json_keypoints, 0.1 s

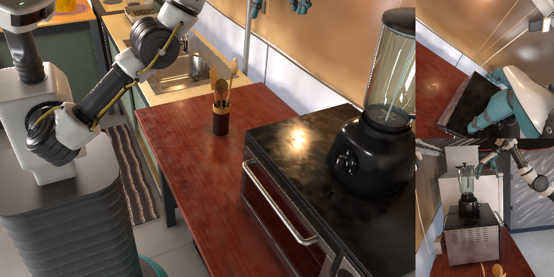R 568 -225 621, 0 0 -100, 100 0 0, 96, tips 15 -12 123, 21 106 124, 4 106 125, -13 107 122, -28 104 102. Camera 95 -920 886, 31 72 -62, 92 -40 0
{"arm": {"points": [568.5, -225.4, 740.8, 510.4, -225.2, 620.9, 626.4, -225.3, 620.7], "thumb": [14.9, -12.0, 123.1], "index": [21.1, 105.6, 124.3], "middle": [3.9, 106.3, 125.3], "ring": [-12.6, 106.7, 121.6], "little": [-28.2, 104.3, 102.2]}}

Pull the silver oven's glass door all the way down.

{"arm": {"points": [568.9, -225.1, 741.2, 510.7, -225.0, 621.3, 626.7, -225.0, 621.1], "thumb": [14.9, -11.0, 123.1], "index": [21.1, 104.6, 124.3], "middle": [3.9, 105.3, 125.3], "ring": [-12.6, 105.7, 121.6], "little": [-28.1, 103.3, 102.2]}}
